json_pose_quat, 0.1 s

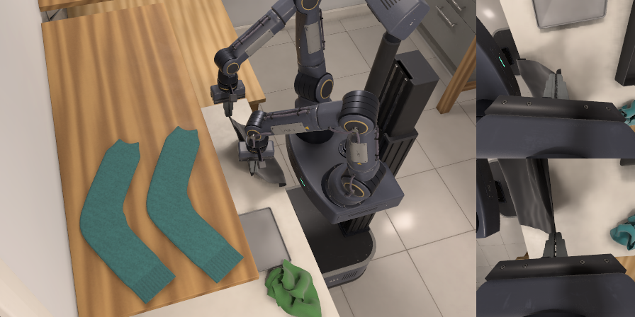R 378 -206 138, 0 10 -99, 100 0 0, 2. L 361 34 120, 0 0 -100, 97 -24 0, 3. Base. Camera 724 866 1466, -20 -54 -82, -95 30 3
{"right": {"position": [0.378, -0.206, 0.138], "rotation": [0.036, -0.705, -0.707, -0.036], "gripper": 0.002}, "left": {"position": [0.361, 0.034, 0.120], "rotation": [0.001, -0.786, -0.618, 0.000], "gripper": 0.003}, "base": [0.000, 0.000, 0.000]}

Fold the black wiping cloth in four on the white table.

{"right": {"position": [0.401, -0.205, 0.119], "rotation": [0.034, -0.706, -0.707, -0.038], "gripper": 0.000}, "left": {"position": [0.381, 0.034, 0.105], "rotation": [0.000, -0.786, -0.618, -0.002], "gripper": 0.005}}
